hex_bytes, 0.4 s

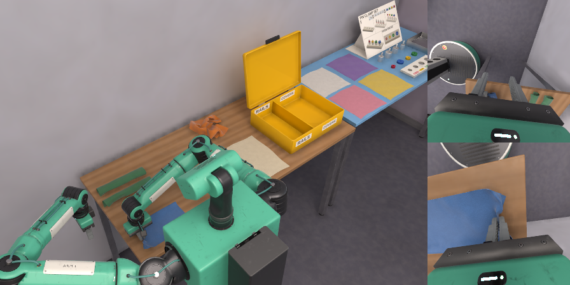R -335 1505 1049, 4 100 3, -79 5 -61, 4. L -514 1334 956, 0 100 1, -61 -1 80, 49. Base. Camera 1519, -1 67 74, 100 1 0

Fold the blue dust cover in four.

7F871D67667F80481FF1B7FE8028018008008008E8800800800
